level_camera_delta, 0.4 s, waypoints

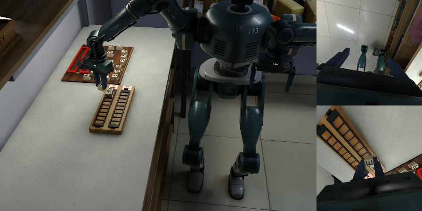R -252 859 1237, -1 100 -1, -86 0 51, 24. L 378 721 1015, 0 100 0, -98 0 19, 110. Base. Camera 1790, -1 62 79, 100 1 0

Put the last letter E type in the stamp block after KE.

R521520502500454500488 L500500500 B500500500
